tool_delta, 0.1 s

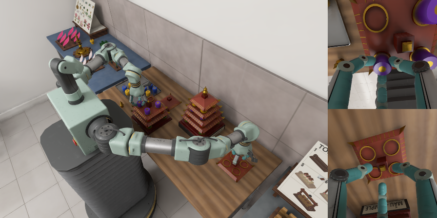R 331 1031 581, 0 100 0, -99 0 11, 45, tips 0 -31 146, 27 15 146, -26 15 146. L -213 966 956, 0 100 0, 88 0 -48, 30, tips 0 22 146, 20 -12 146, -20 -12 146. Base. Camera 1118, -4 73 68, 100 6 0

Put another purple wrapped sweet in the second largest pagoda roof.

R500500500500500500501t500500500i501500500m500500500 L501500500500500500501t500502500i501499500m499499500 B500500500
